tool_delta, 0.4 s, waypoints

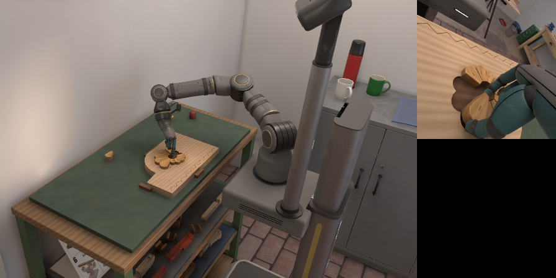R -89 885 1320, -1 100 0, 37 0 -93, 26, tips 12 13 104, 12 67 105, 5 38 54. Base. Camera 948, 4 53 85, 100 -7 0

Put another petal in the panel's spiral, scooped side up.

R498495506500500500485t502507499i501493499m500500500 B500499500
